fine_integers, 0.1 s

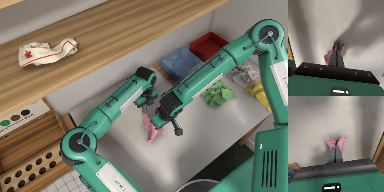R 470 47 123, 16 15 -98, -7 99 14, 2. L 579 55 123, -10 13 -99, 8 -99 -14, 3. Base. Camera 134 279 938, 52 -26 -81, -53 -84 -7
47043,4730,12289,-941,29693,2145,209,57887,5525,12307,-30002,-1319,1360,272,0,0,0

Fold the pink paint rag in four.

47177,1788,11646,-905,29685,2556,87,58021,2578,11646,-29725,-1323,1378,0,-2,-7,-4
